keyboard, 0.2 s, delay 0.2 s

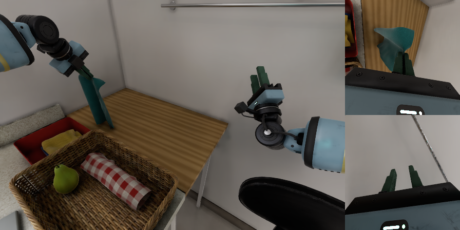R 279 180 490, 2 -53 85, -2 -85 -53, 33. L -334 222 589, 16 83 54, 52 -53 67, 3. Base. Head 10 35. Camera 1393, 0 57 82, 100 0 0

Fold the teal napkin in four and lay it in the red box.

L> a20 f20 s14 k2 q1 x2
